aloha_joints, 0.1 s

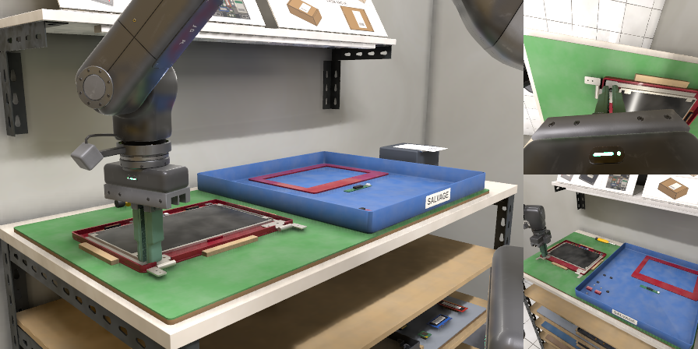R joints -8 52 83 0 44 -75, 592 11 828, 0 0 -100, 99 -11 0, 6. Torso joints 462. Base. Camera 179 532 1064, 42 -89 -20, -91 -42 0
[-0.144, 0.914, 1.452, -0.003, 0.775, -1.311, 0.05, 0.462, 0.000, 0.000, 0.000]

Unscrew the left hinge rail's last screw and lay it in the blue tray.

[-0.144, 0.915, 1.453, -0.004, 0.773, -1.781, 0.00, 0.462, 0.000, 0.000, 0.000]
